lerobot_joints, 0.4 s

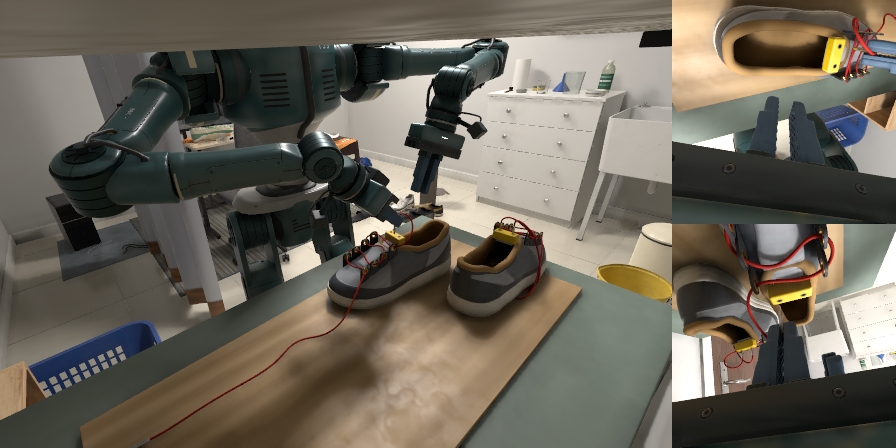R joints 66 36 -83 112 -96 47 -19, 392 35 163, 1 71 -70, -100 3 2, 3. L joints 89 61 -97 129 -87 66 -123, 345 147 187, 0 -35 -94, -16 -92 34, 12. Torso joints 494. Base. Camera 832 -354 447, -77 46 -45, 53 85 -6
{"right_j1.pos": 66.0, "right_j2.pos": 36.3, "right_j3.pos": -83.0, "right_j4.pos": 111.8, "right_j5.pos": -96.1, "right_j6.pos": 46.7, "right_j7.pos": -19.1, "right_grip.pos": 2, "left_j1.pos": 88.8, "left_j2.pos": 60.7, "left_j3.pos": -96.7, "left_j4.pos": 129.0, "left_j5.pos": -87.1, "left_j6.pos": 65.5, "left_j7.pos": -123.1, "left_grip.pos": 11, "t1.pos": 494.1, "forward.pos": 0.0, "left.pos": 0.0, "turn_left.pos": 0.0}

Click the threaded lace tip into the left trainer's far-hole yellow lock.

{"right_j1.pos": 65.4, "right_j2.pos": 34.0, "right_j3.pos": -83.7, "right_j4.pos": 110.4, "right_j5.pos": -98.3, "right_j6.pos": 46.0, "right_j7.pos": -17.7, "right_grip.pos": 0, "left_j1.pos": 88.7, "left_j2.pos": 60.7, "left_j3.pos": -96.8, "left_j4.pos": 129.0, "left_j5.pos": -87.2, "left_j6.pos": 65.5, "left_j7.pos": -123.0, "left_grip.pos": 11, "t1.pos": 494.1, "forward.pos": 0.1, "left.pos": 0.1, "turn_left.pos": 0.0}
